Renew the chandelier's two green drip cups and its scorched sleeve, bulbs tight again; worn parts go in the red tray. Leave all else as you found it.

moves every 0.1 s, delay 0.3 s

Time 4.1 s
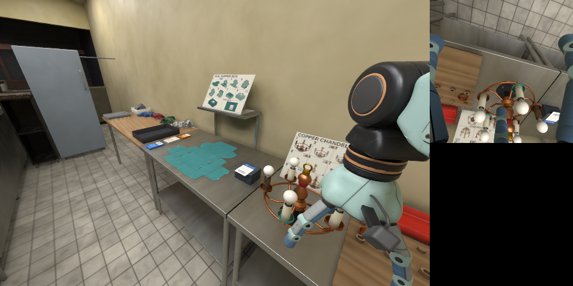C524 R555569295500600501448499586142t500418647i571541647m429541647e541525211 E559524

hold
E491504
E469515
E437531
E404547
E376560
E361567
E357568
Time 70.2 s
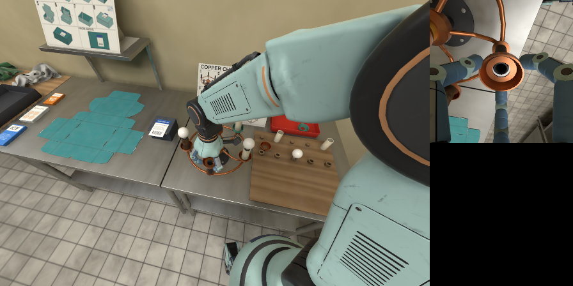C554 R496629320500600500455500411052t500466646i530517646m471516646e537511266 E496554

R500526500
R500526500
R501523499
R501516499
R500510500
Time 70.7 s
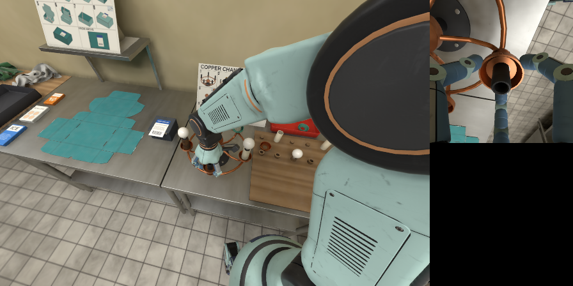C554 R496640320500600500455500411052t500466646i530517646m471516646e533515273 E496554

R500505500
hold
hold
hold
hold
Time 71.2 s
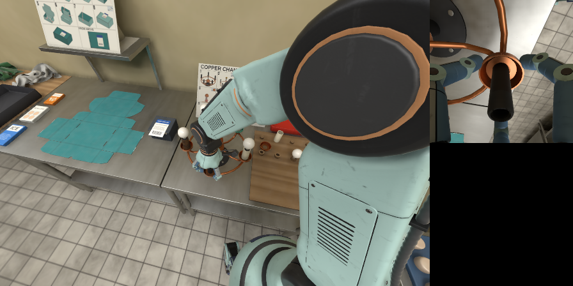C554 R496645320500600500455500411052t500466646i530517646m471516646e531516276 E496554

R500500500500499500500t500505498i494496498m507496498
Rt500501500i499500500m501500500
Rt500498500i502501500m498501500
R500498500t500496500i503502500m496502500
R500486500t500495500i505503500m495503500
R500473500t500495500
R500463500
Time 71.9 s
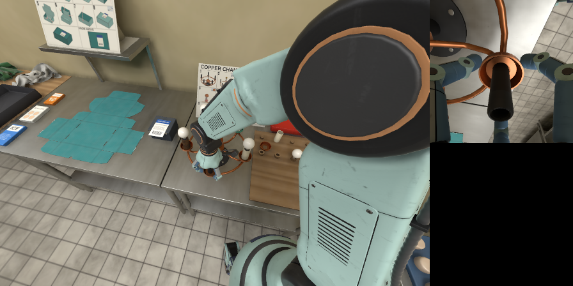C554 R496645320500600500455500410057t500463646i532518646m468518646e531516275 E496554

R501458500m499501500
R503455502499501500500
R507457505499503500500t500505500i495498500m505498500
R519463513500507500500t500511500i490495500m509495500
R531470521500512499500t500505500i497498500m503498500
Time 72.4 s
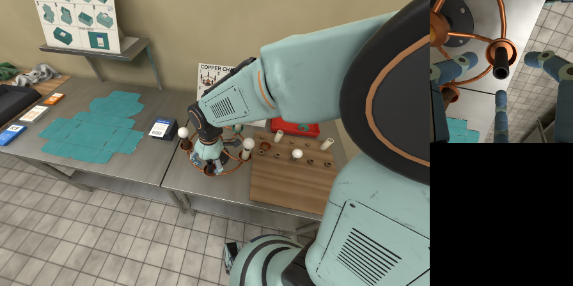C554 R497622320500600500454500411066t500459646i536520646m465520646e539510265 E496554

R539478526499515499500t500503500i495497499m505497499
R543485528500516500500t500503500i497498500m503498500
R544490529500516499500t500503500i496498500m504498500
R545493529500516499500t500507499i492495498m508495498
R545497530500516499500t500501500i499500500m501499500
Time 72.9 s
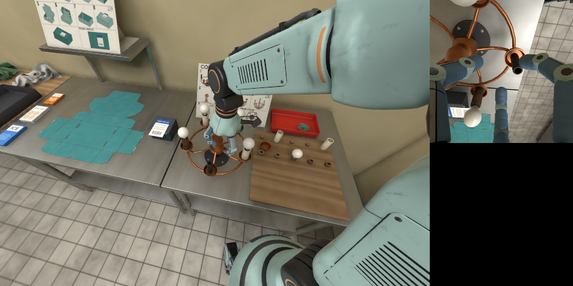C554 R513610331499600500437500423049t500467646i528516646m472516646e546508260 E496554

R546500530500516499500t500505499i494497498m506497498
R545503529501515499500t500499501i503502502m497502502
R546506530501514499500m498502501
R545508529500513499500
R545511530500513499500
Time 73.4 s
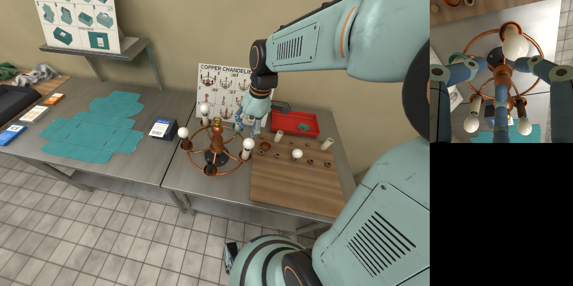C554 R538608347499600500417499445037t500472646i523513645m477513645e549510268 E496554

R544514529501512499500
R543517528501511499500
R541521527500511499500
R541525526500510499500
R537530524501509499500
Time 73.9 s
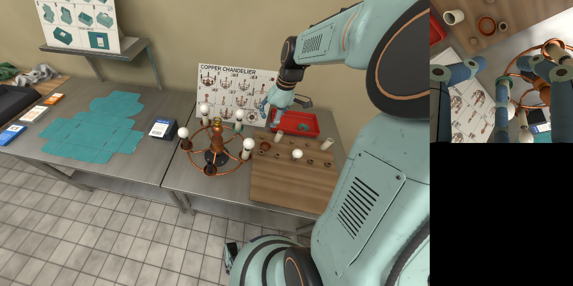C554 R564615364500600500406499467043t500470647i526515647m475515646e555517283 E496554

R533535522501508499500
R527542518501506500500
R521546514501505500500
R512540508501504499500
R505530504
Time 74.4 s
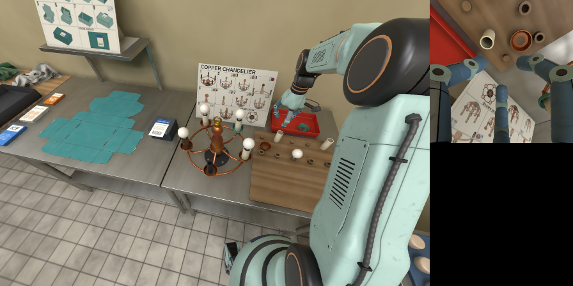C554 R581631375499600499402499481043t500470647i526515647m474515646e564530299 E496554

R501517501
R500506500
hold
hold
hold
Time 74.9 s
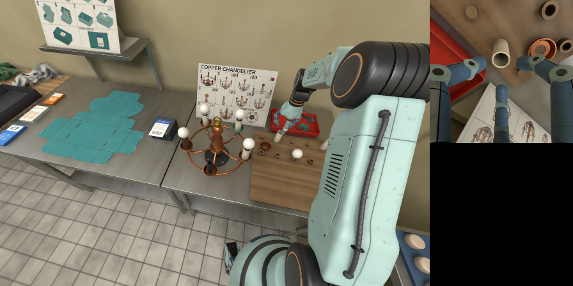C554 R584644377500600500401500484043t500470647i526515647m474515646e567536305 E496554

hold
R500509500
R501519500
R501524500
R501522500t500505500i495497500m504497500
R500520500
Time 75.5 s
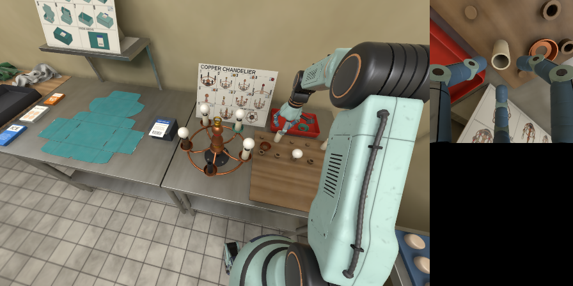C554 R585648377500600500401500484043t500470647i526515647m475515646e567538307 E496554

R500517500t500505500i495497500
R500510500t500505500i495497500m504498500
Rt500505500i495497500m504498500
Rt500505500i495497500m504498500
Rt500505500i495497499m504498500
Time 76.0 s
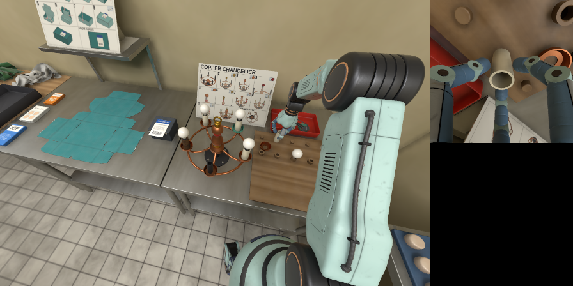C554 R585658377500600500401500484032t500476647i521512647m479512646e568542310 E496554

Rt500502499i497498498m502499499
Rt500506497i492495495m507496496
Rt500509495i487492493m512493494
Rt500511495i486491493m514492493
Ri486492493
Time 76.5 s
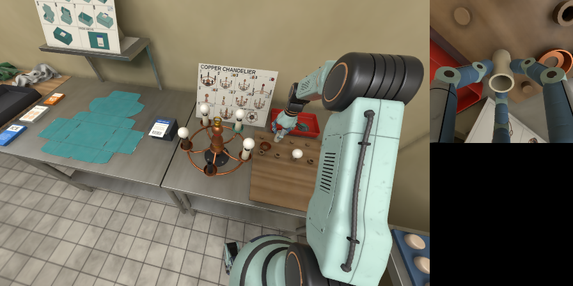C554 R585658377500600500401500484025t500480647i517510647m481511646e568542310 E496554

hold
R500499500
R500491500
R500482500
R500477500
R500474499
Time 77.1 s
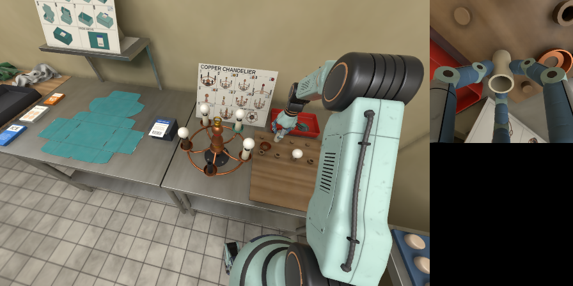C554 R585655377500600500401500484024t500481646i517510646m482510646e568542309 E496554

R497465498500499500500
R494456496500498500500
R489451493499497500500
R484452490499497500500
R478454487500495500500
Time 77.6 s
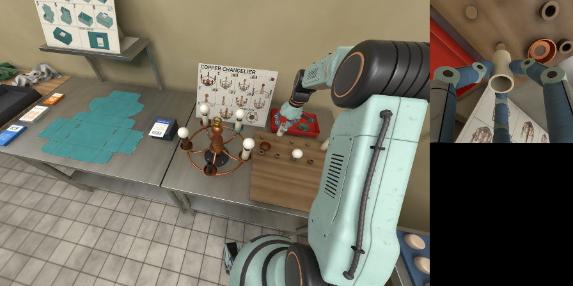C554 R583639376500600501402501483024t500481646i517510646m482510646e566533302 E496554

R474458484500494501500
R470462481499494501500
R468464479499493500500
R465468478499491500500
R462472477499491500500
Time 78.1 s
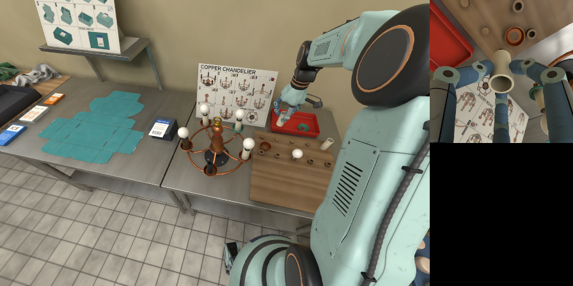C554 R571615368500600501403500474024t500481646i517510646m482510646e559520288 E496554

R460476475499490500500
R459479474499489501500
R458482473499489501500
R457485472500488501500
R457488473500487501500
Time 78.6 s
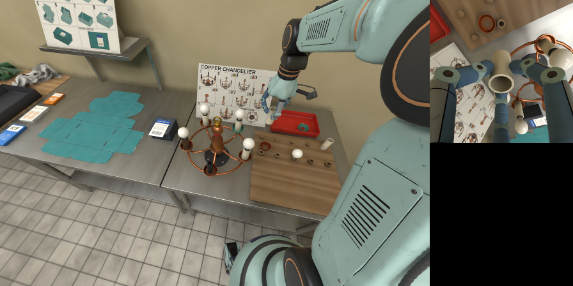C554 R548599354501600500411501455024t500481646i517510646m482510646e552512272 E496554

R456491472499486501500
R455495472499486500500
R455498472499486500500
R455502472499485501500i487492494
R456506472499484501500
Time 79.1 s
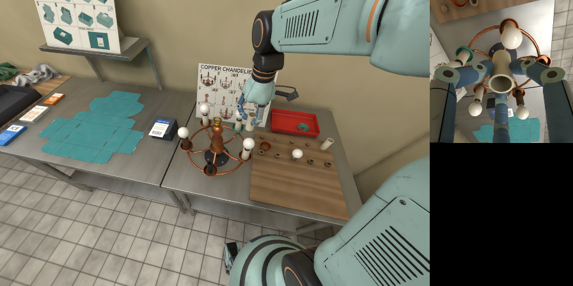C554 R527594340501600500423501436024t500481646i517510646m482510646e548508259 E496554

R456512473500484501500
R458519474500485501500
R464529477499487501500
R471536482499490501500
R483534490500494501500
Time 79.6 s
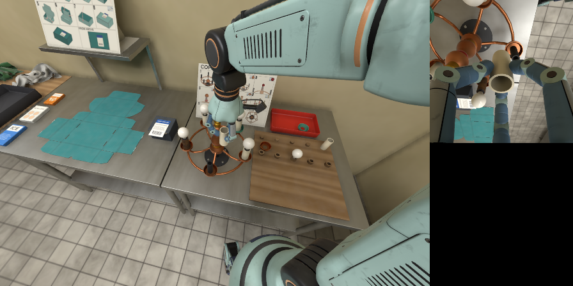C554 R504599325501600501444501417024t500481646i517510646m482510646e546507255 E496554

R493528496500497501500
R499516499
hold
hold
hold
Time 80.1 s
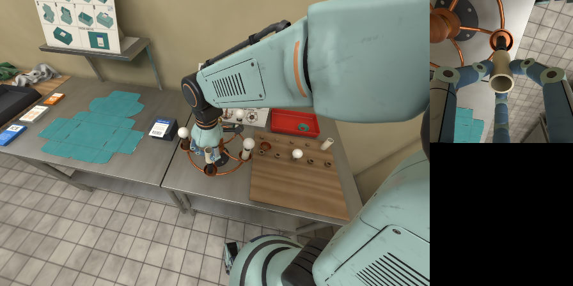C554 R495614319500600500453500412024t500481646i517510646m482510646e542509260 E496554

hold
hold
hold
R499500501
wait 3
R502507499
R503513499
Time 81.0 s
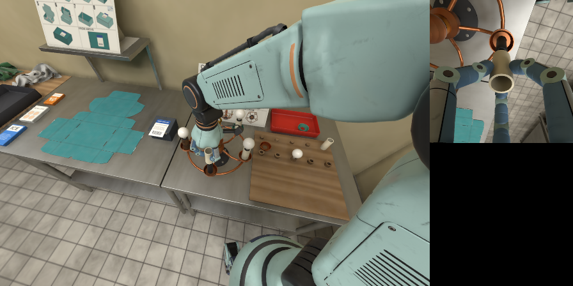C554 R495614320500600500453500412024t500481646i517510646m482510646e541509260 E496554

R502513500
R500511500
R500511500
R500514500
R500520500
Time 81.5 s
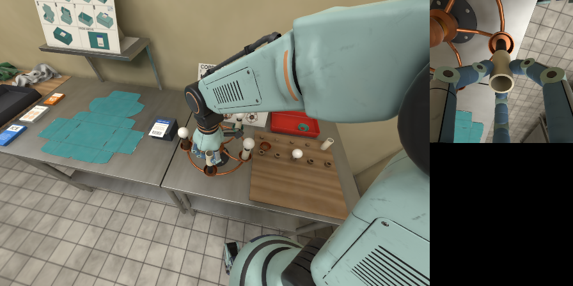C554 R496619320500600500453500412024t500481646i517510646m482510646e540509262 E496554

R500525500
R500526500
R500523500t500509496i489492494m512494494
R501516499t500507497i492494496m509495496
R501510499
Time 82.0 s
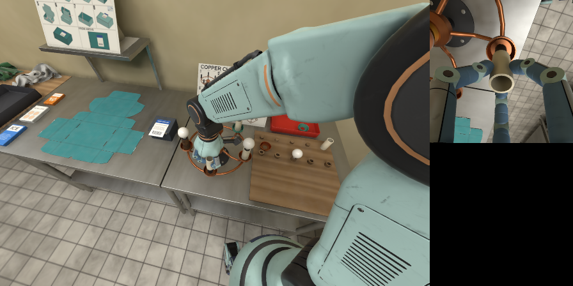C554 R496630320500600500453500412024t500481646i517510647m482510646e536512268 E496554

R500505500i491494496
Rt500509496i490494495m510494495
Rt500510496i488493494m512494495
Rt500511495i487492493m513493494
Rt500507497i491494496m509495496
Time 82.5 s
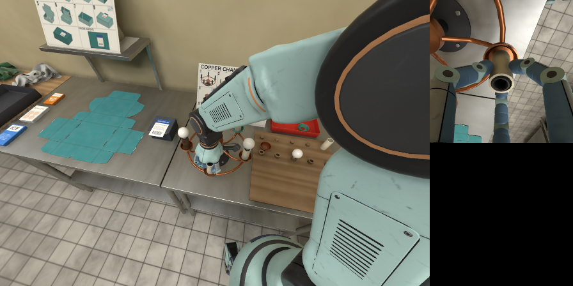C554 R496635320500600500453500412024t500480646i517510647m482510646e534513270 E496554

Rt500508497
hold
Ri490494495m510494495
Rt500507497i491495496m508495496
R500500500500499500500t500502499i497498499m503498499
Rt500499500i501501500m499501500
Rt500497500i503502500m497502500
R500498500t500495500i504502500m496503500
R500486500t500493500i507504500m494504500
R501472500t500495500i505503500m497502501
R505461501500502500500
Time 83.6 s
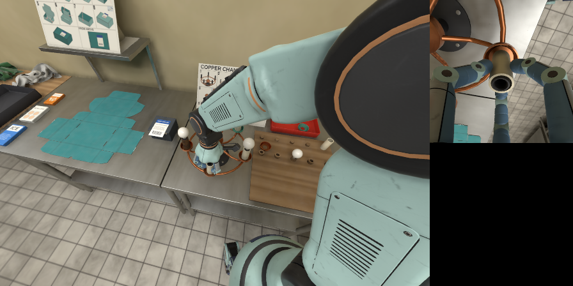C554 R496635320500600500453500412030t500477646i520511647m479512646e535513270 E496554

R511455503500504500500t500494500i505503500m495502500
R524457507500508500500t500491500i508504500m492504500
R536464510499512500500i507504500
R545473513499515499500
R549481514500517499500
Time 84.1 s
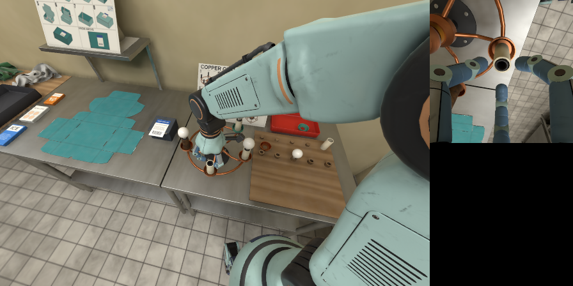C554 R501615321500600501448500415048t500468646i528516647m473516646e544508259 E496554

R551487514500518499500
R552492514500518499500
R553496515500519499500
R554499515500519499500
R554503515500518499500
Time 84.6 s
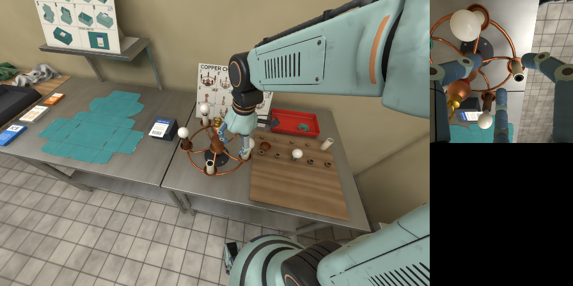C554 R524605327499600500427500432057t500463646i532518647m468518647e550506253 E496554

R552506514500517499500
R553509514500517499500
R553512515500517499500
R552516515500516499500
R551519514500515499500
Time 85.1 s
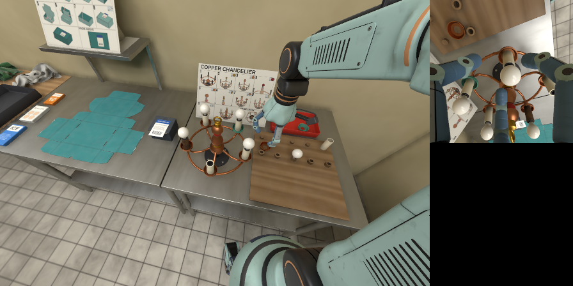C554 R553606335499600500408499460057t500463646i532518647m468518647e553507257 E496554

R549523513500514498500
R548528513500514498500
R545533513500512499500
R540538511500510499500
R532543508501509499500
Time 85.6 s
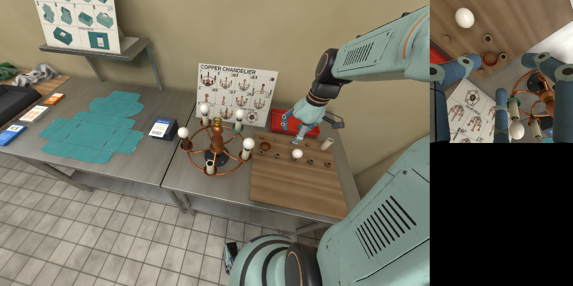C554 R582617343499600500401499490057t500463646i532518647m468518647e560512271 E496554

R524547506501507499500
R514541504500504499500
R507532502500502499500
R502518501
R500506500501501500500
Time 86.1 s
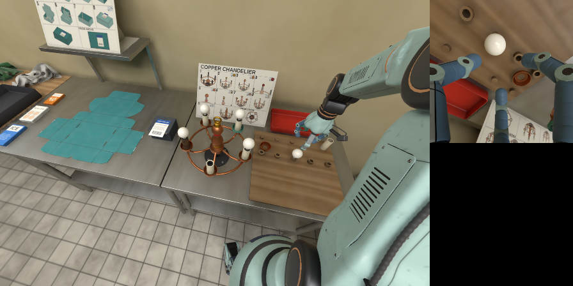C554 R597637347499600499400499504057t500463646i532518647m468518647e570521287 E496554

hold
hold
hold
R500510500
R501519499
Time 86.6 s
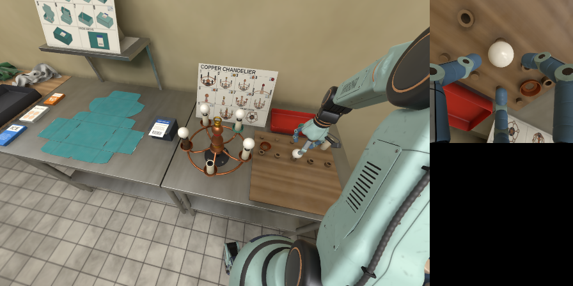C554 R599643348500600500400500506057t500463646i532518647m468518647e571523289 E496554

R502524499
R501523499t500505500i495497500m505498500
R500521500
R500518500i495497500m505497500
R500511500t500505500i495497500m504497500
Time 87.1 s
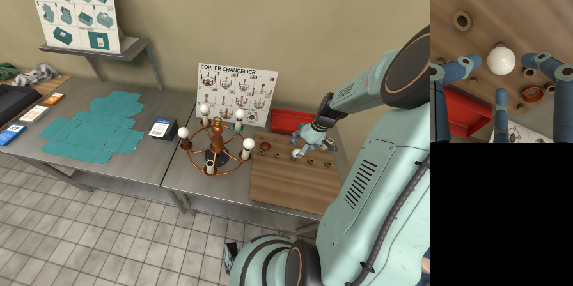C554 R599652347500600500400500506056t500464646i531518647m469518647e573527293 E496554

Ri495497500m504497500
Rt500504500i495497500m504497500
Rt500500501i499499500m501500500
Rt500506498i492496497m508496497
Rt500512496i485492493m515492494
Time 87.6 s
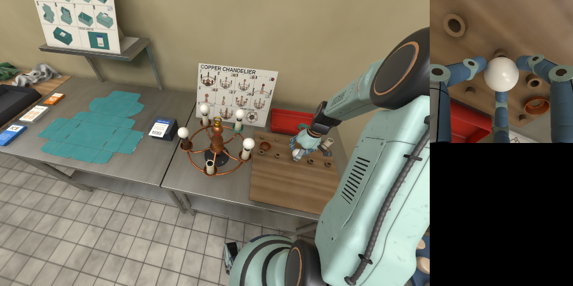C554 R599657347500600500400500506042t500471647i525514647m474515647e574529296 E496554

Rt500516493i480489490m520489490
Rm519489491
hold
Rt500513495
R500499500
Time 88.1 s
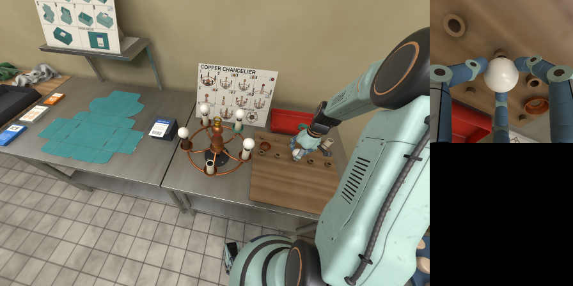C554 R599657347500600500400500506038t500473646i523513646m476514646e574529296 E496554

R500492500
R500484500
R500478500500499500500
R499475500500497500500
R497466499500494500500
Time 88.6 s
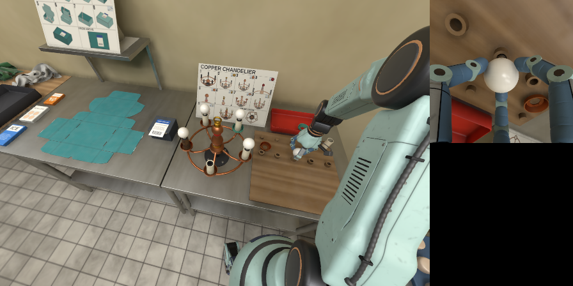C554 R599652347500600500400500505038t500473646i523513646m476514646e573527294 E496554

R494457498499490500500
R487452497499487500500
R481452496500486500500
R476454494500484500500
R471458492499482500500
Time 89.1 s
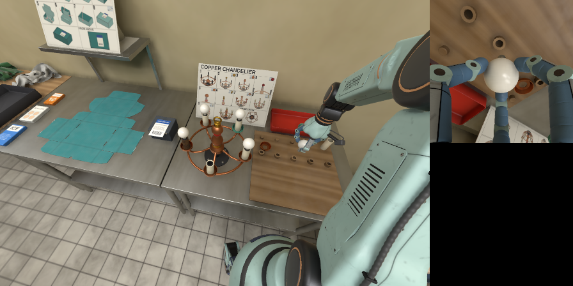C554 R595631346500600500401500489038t500473646i523513646m476514646e568519283 E496554

R466461491499481501500
R462464490499480501500
R459469489500479501500
R455471489500478501500
R454476488499477501500
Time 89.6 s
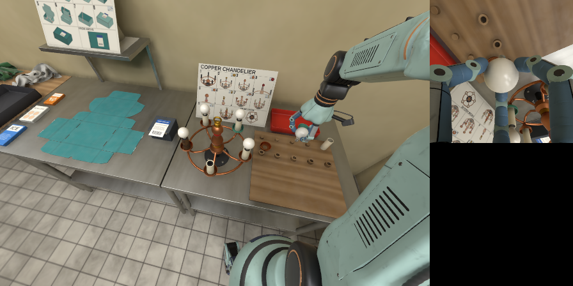C554 R577609341501600500411501455038t500473646i523513646m476514646e558510267 E496554

R453479488499476500500
R452483488499475501500
R450485487499474501500
R449489487500474501500
R447491487500473501500
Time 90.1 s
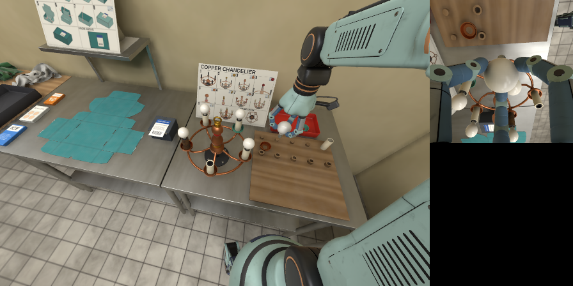C554 R554598335501600500435501424038t500473646i523513646m476514646e552506254 E496554

R448495487499473501500
R448498487499473501500
R447503487499472501500
R447507487499472501500
R449513487499474502500
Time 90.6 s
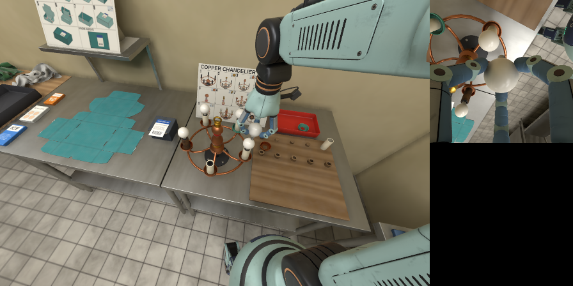C554 R527594328501600500480501402038t500473646i523513646m476514646e551506249 E496554

R451519488500475502500
R458529489500477501500
R466537491499479501500
R479536495499486501500
R491529498500492501500
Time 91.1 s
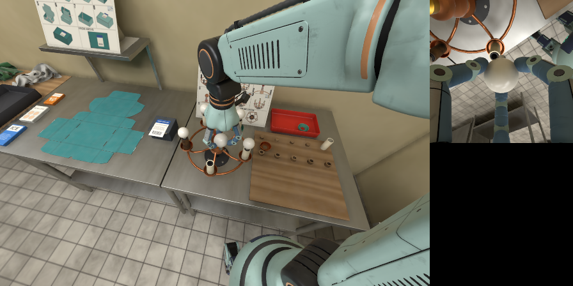C554 R499604321501600500531500405038t500473646i523513646m476514646e546507255 E496554

R498517499
hold
R500501500
hold
hold
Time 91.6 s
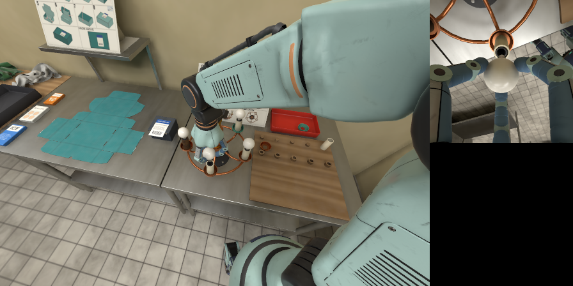C554 R495614320501600500541500409038t500473646i523513646m476514646e541509260 E496554

R500505501
R500509501
R500510501
R500509500
R501508500
R501506500
